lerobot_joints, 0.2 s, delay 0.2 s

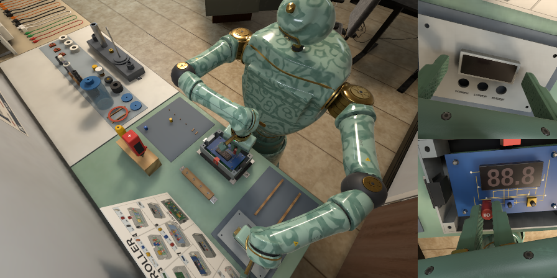R joints 104 8 -89 103 -124 111 50, 410 33 935, -1 0 -100, 16 -99 0, 14. L joints 106 33 -101 60 129 -101 58, 641 286 904, 0 0 -100, 1 -100 0, 96. Torso joints 247. Base. Camera 739 198 1616, -36 -35 -86, -70 72 0
{"right_j1.pos": 103.7, "right_j2.pos": 8.0, "right_j3.pos": -88.5, "right_j4.pos": 102.8, "right_j5.pos": -123.8, "right_j6.pos": 111.5, "right_j7.pos": 49.7, "right_grip.pos": 12, "left_j1.pos": 105.6, "left_j2.pos": 33.1, "left_j3.pos": -100.5, "left_j4.pos": 60.0, "left_j5.pos": 128.6, "left_j6.pos": -101.5, "left_j7.pos": 58.1, "left_grip.pos": 87, "t1.pos": 246.7, "forward.pos": 0.0, "left.pos": 0.0, "turn_left.pos": 0.0}

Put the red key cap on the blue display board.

{"right_j1.pos": 102.7, "right_j2.pos": 7.9, "right_j3.pos": -89.2, "right_j4.pos": 102.9, "right_j5.pos": -124.5, "right_j6.pos": 110.6, "right_j7.pos": 50.2, "right_grip.pos": 0, "left_j1.pos": 105.5, "left_j2.pos": 33.0, "left_j3.pos": -100.5, "left_j4.pos": 59.8, "left_j5.pos": 128.7, "left_j6.pos": -101.5, "left_j7.pos": 58.0, "left_grip.pos": 87, "t1.pos": 246.5, "forward.pos": 0.1, "left.pos": 0.1, "turn_left.pos": 0.0}
